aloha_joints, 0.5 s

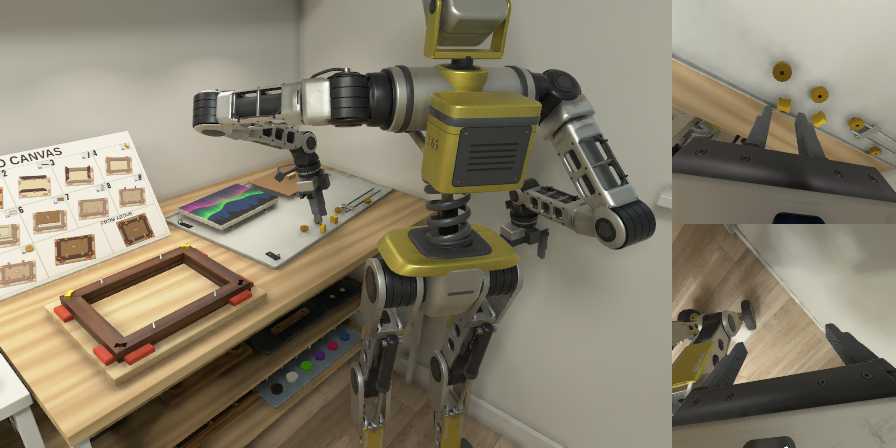R joints -52 12 5 135 0 -85 0, 113 -307 -16, -1 -20 -98, 11 -97 20, 110. L joints 70 63 -103 115 82 -60 -66, 321 216 59, -12 -23 -97, 89 -46 0, 33. Torso joints 485. Base. Camera -822 446 637, 86 -21 -46, -22 -98 4
[1.217, 1.092, -1.795, 2.011, 1.427, -1.045, -1.147, 0.30, -0.907, 0.205, 0.092, 2.355, -0.001, -1.482, -0.004, 1.00, 0.485, 0.000, 0.000, 0.000]

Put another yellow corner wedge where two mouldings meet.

[1.162, 1.050, -1.813, 1.971, 1.375, -0.993, -1.129, 0.30, -0.907, 0.205, 0.092, 2.355, -0.001, -1.482, -0.004, 1.00, 0.485, 0.000, 0.000, 0.000]
